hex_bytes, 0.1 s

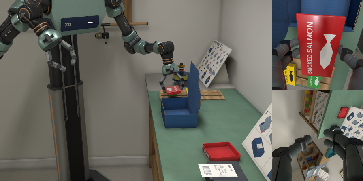R -269 277 1171, 55 82 -14, 82 -50 29, 25, tips 0 -22 146, 12 20 146, -12 20 146. L 198 550 1683, 17 98 -9, -98 17 -2, 75, tips 0 48 145, 12 -44 146, -12 -44 147. Base. Camera 664, -1 31 95, 100 2 0

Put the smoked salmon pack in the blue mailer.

800800800800800800CD2800800800800800800800800800959811821800800800863800800800800800800800800800800800800
